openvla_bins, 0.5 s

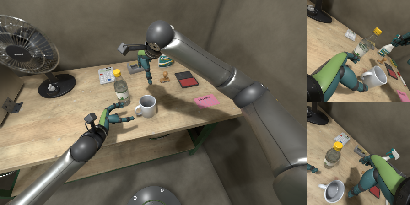R -36 -127 556, 0 63 78, -37 -72 58, 96, tips 15 -12 123, 21 106 124, 4 106 125, -13 107 122, -28 104 102. L -126 41 578, 77 -18 61, 60 53 -60, 83, tips 14 2 124, 24 -96 126, 7 -96 125, -10 -40 66, -21 -39 60. Camera 566, 0 -63 -78

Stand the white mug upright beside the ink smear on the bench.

128 128 128 128 128 128 255 128 128 128 128 128 128 128 128 128 128 128 128 128 128 128 125 117 112 128 128 128 221 128 128 128 128 128 128 128 128 128 128 128 128 128 128 128
